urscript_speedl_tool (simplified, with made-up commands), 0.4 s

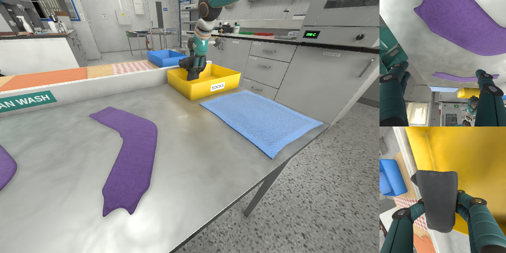R 17 154 648, -19 83 53, 28 56 -78, 17, tips 0 -22 145, 12 12 146, -12 12 146. L -338 148 3, 49 81 30, -53 0 85, 126, tips 0 75 145, 12 -74 147, -12 -74 147. Base. Head -32 38. Camera 1050, 0 62 79, 100 0 0

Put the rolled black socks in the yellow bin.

right: speedl(in_tool([0.001, 0.035, 0.034, -0.08, 0.01, 0.01]), a=5)
right: rq_move(251)
right: set_thumb([0.000, 0.000, 0.000])
right: set_index([0.000, 0.000, 0.000])
right: set_middle([0.000, 0.000, 0.000])
left: speedl(in_tool([0.000, 0.000, 0.000, 0.00, 0.00, 0.00]), a=5)
left: rq_move(0)
left: set_thumb([0.000, 0.000, 0.000])
left: set_index([0.000, 0.000, 0.000])
left: set_middle([0.000, 0.000, 0.000])
set_base([0.000, 0.000, 0.000])
set_head([0.00, 0.00])
